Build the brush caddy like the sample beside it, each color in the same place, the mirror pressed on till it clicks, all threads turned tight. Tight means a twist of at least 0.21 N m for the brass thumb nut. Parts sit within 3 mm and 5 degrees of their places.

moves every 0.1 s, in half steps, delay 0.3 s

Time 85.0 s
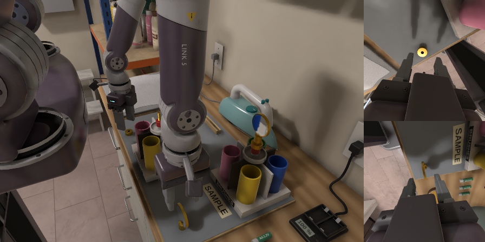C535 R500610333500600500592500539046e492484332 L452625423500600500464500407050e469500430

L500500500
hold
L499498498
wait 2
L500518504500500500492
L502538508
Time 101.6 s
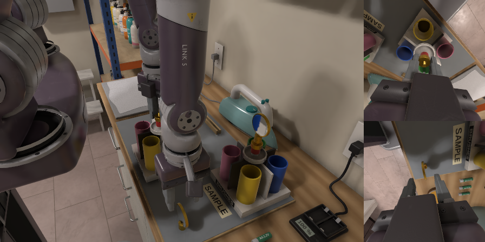C535 R500610333500600500592500539046e492484332 L485597392500600499424501565027e458476397

L498498501500538500500
hold
hold
hold
L497498499500500500510
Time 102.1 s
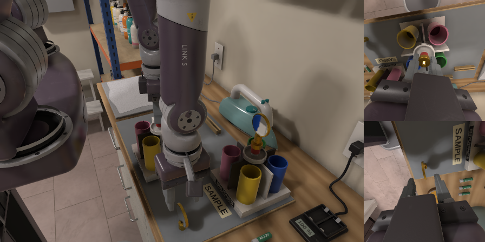C535 R500610333500600500592500539046e492484332 L484597392500600499491501600027e458476397

L497498499500500500508
hold
hold
L496500502500476500500
L496500502500434500500
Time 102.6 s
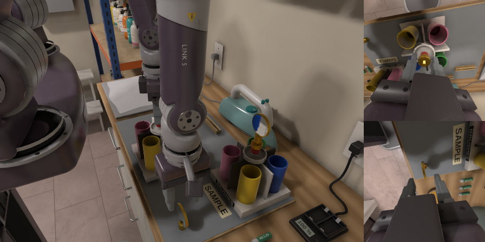C535 R500610333500600500592500539046e492484332 L484597392500600499491501600035e458476397

L498498501500406500500
L498498501500396500500
L496498502500394500500
L496498500501396502500
L497498499501396502500
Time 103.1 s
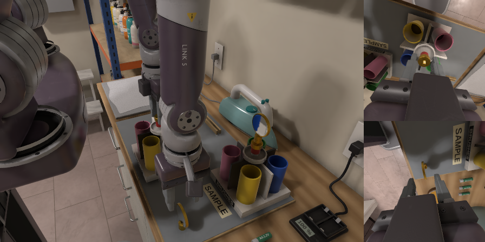C535 R500610333500600500592500539046e492484332 L485597392500600499442501581035e458476397

L498500501500394500500
L498500501500396500500
L497498499501396502500
L497498499501396502500
L498498501500394500500
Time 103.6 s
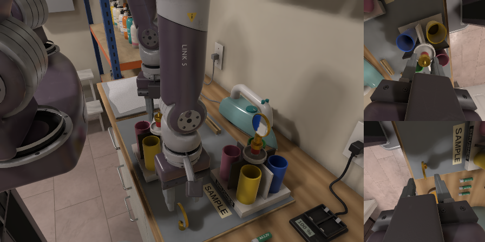C535 R500610333500600500592500539046e492484332 L484598392501600499400501494035e458476397

L498498501500394500500
L496498502500394500500
L496498502500396500500
L498498501500396500500
L498498501500396500500
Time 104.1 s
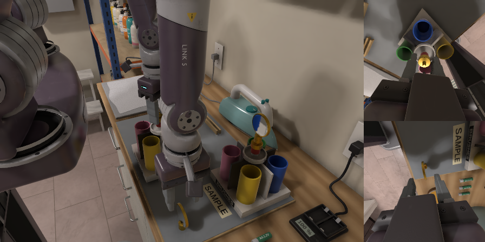C535 R500610333500600500592500539046e492484332 L484597392501600499451500413035e458476397

L497500499500396500500
L497500499500394500500
L498498501500396500500
L498498501500396500500
L498498501500394500500
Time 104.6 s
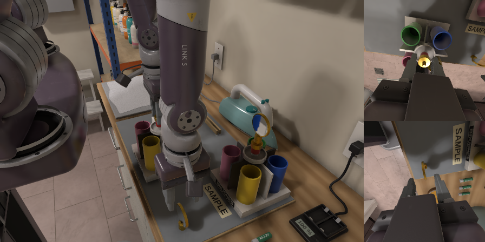C535 R500610333500600500592500539046e492484332 L484598392501600500547499412035e458476397

L496498500500396500500
L496498500500394500500
L498498501500396500500
L498500501500396500500
L498500501500418500500
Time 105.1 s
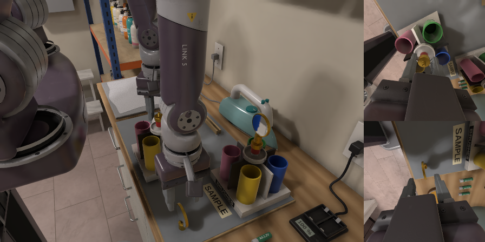C535 R500610333500600500592500539046e492484332 L484597392500600500600500492035e458476397

L498498501500462500500
hold
L496498500499500498500
L496498500499500498465
hold
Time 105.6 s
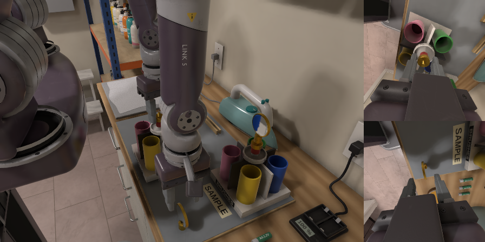C535 R500610333500600500592500539046e492484332 L485597392500600499583500556035e458476397

hold
hold
L498500501500524500500
L498500501500568500500
L498500501500596500500
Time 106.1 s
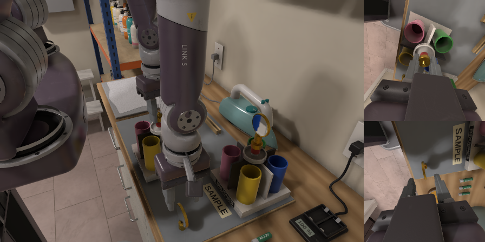C535 R500610333500600500592500539046e492484332 L484597392501600499582500557026e458476397

L498500501500604500500
L498500501499604498500
L498500501499604498500
L498500501500606500500
L498500501500606500500
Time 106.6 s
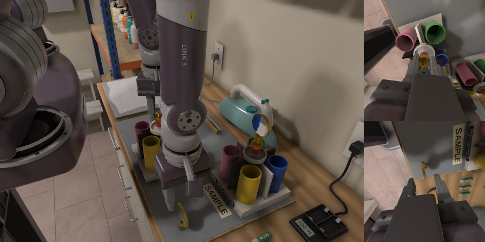C535 R500610333500600500592500539046e492484332 L484597392500600499599500486026e458476397

L498500501499604498500
L498500501499606498500
L497500499501606497500
L497500499501604497500
L498500501500606500500
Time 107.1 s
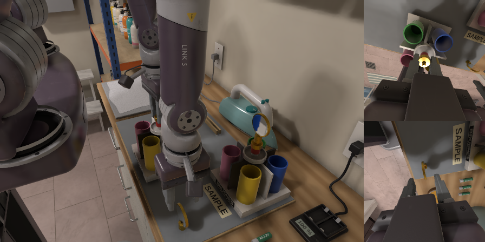C535 R500610333500600500592500539046e492484332 L484597392500600499542499409026e458476397

L498500501500606500500
L498500501500604500500
L498500501500604500500
L498500501500606500500
L498500501499606498500
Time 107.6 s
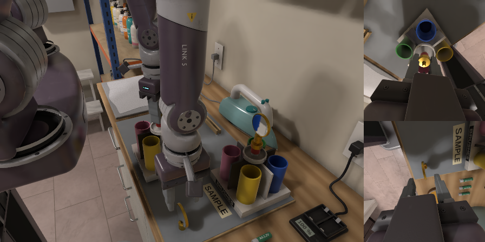C535 R500610333500600500592500539046e492484332 L484598392501600499446500416026e458476397

L498500501499606498500
L498500501500606500500
L498500501500604500500
L498500501499604498500
L498500501499606498500
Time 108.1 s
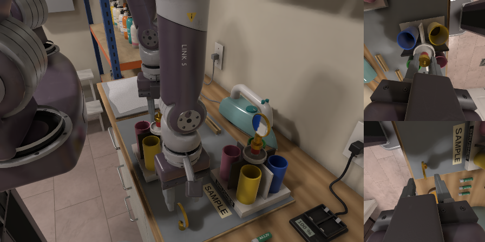C535 R500610333500600500592500539046e492484332 L484598392500600499400500501026e458476397

L498500501499606498500
L498500501499604498500
L498500501499604498500
L498500501499582498500
L498500501500538500500
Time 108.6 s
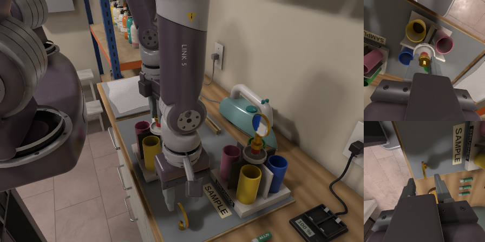C535 R500610333500600500592500539046e492484332 L484598392500600499447501585026e458476397

L500500500500508500500
hold
hold
L498500501499500498510
L498500501499500498509
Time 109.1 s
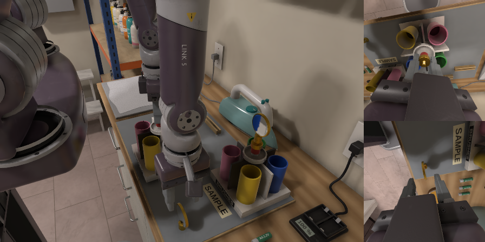C535 R500610333500600500592500539046e492484332 L484598392500600499491501600026e457476397

hold
hold
L496498500500494500500
L496498500500460500500
L497498499500420500500
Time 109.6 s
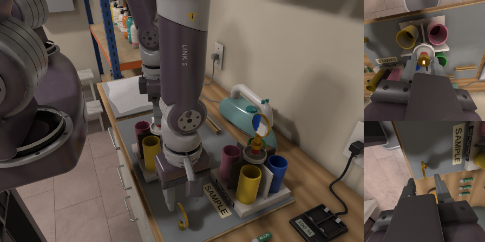C535 R500610333500600500592500539046e492484332 L485598392501600499491501600035e457477397

L498498501500400500500
L498498501500396500500
L498498501500394500500
L497498499500396500500
L497500499501396502500
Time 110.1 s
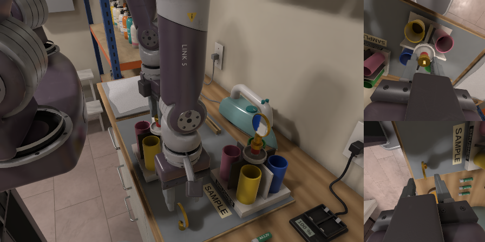C535 R500610333500600500592500539046e492484332 L484598392501600499436501576035e457476397

L498500501501396502500
L498498501500396500500
L496498502500396500500
L496498500500396500500
L497498499500394500500
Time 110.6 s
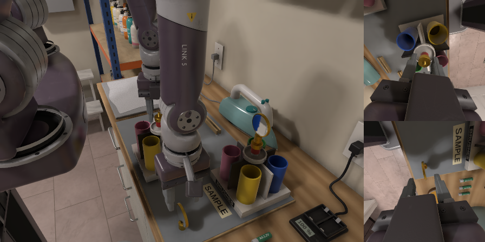C535 R500610333500600500592500539046e492484332 L485598392501600500401500487035e458477397

L498498501500396500500
L498500501500396500500
L498500501500396500500
L496498500500396500500
L496498500500394500500
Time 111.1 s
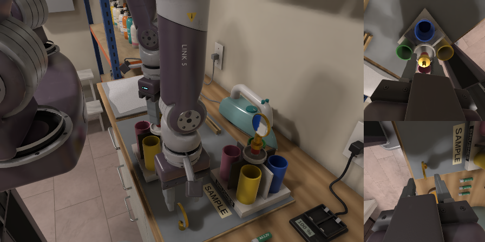C535 R500610333500600500592500539046e492484332 L484598392501600500457500409035e457476397

L498498501500396500500
L498498501500396500500
L498498501500396500500
L497500499500396500500
L496500500500394500500
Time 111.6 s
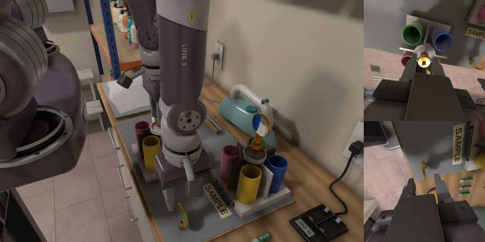C535 R500610333500600500592500539046e492484332 L485598392501600500553500415035e457476397

L496498500500396500500
L498498501499396498500
L498498501499394498500
L496498502500400500500
L498498501500436500500
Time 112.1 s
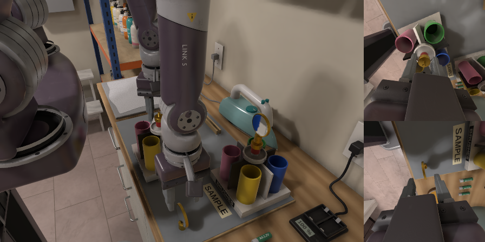C535 R500610333500600500592500539046e492484332 L484598392500600500600500499035e457476397

L497500499500476500500
hold
L498498501500500500465
hold
hold
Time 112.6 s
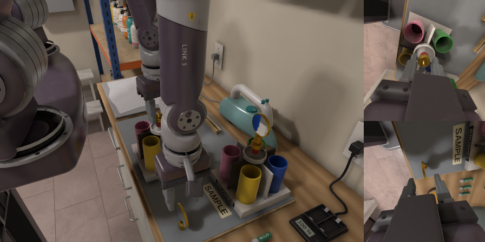C535 R500610333500600500592500539046e492484332 L484598392500600499583500555035e457476397

hold
L498498501500506500500
L498498501500542500500
L497498499499582498500
L497498499499602498500
L496498502499606498500
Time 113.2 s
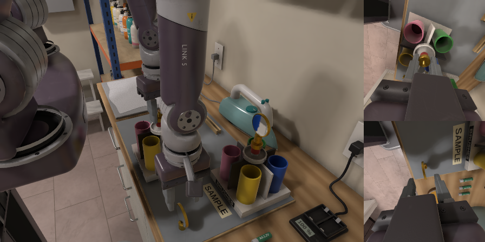C535 R500610333500600500592500539046e492484332 L484598392500600499584500554027e458476397

L498498501500606500500
L498498501502606499500
L498498501501606497500
L496498500499606498500
L497498499500606500500
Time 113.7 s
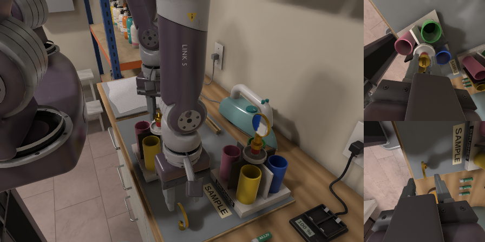C535 R500610333500600500592500539046e492484332 L484598392500600499594500466026e457477397

L498498501500606500500
L498498501500606500500
L496498502499606498500
L496500502499606498500
L497498499500606500500
